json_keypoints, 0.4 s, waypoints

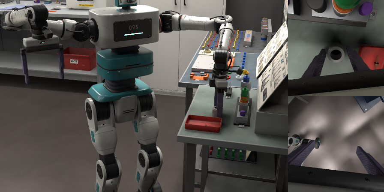R 342 -487 246, 0 0 -100, 0 -100 0, 128. L 532 239 26, 0 0 -100, 88 -47 0, 64. Base. Camera 1883 -815 771, -83 42 -37, 45 89 -1
{"right": {"points": [341.6, -486.9, 365.8, 341.7, -412.9, 245.8, 341.6, -560.9, 245.8]}, "left": {"points": [531.5, 239.3, 146.3, 568.7, 219.5, 26.4, 494.8, 259.0, 26.2]}, "base": [0.0, 0.0, 0.000]}

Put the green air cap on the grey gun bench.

{"left": {"points": [531.5, 239.4, 167.8, 568.7, 219.6, 47.9, 494.8, 259.1, 47.7]}, "base": [0.2, 0.0, 0.000]}
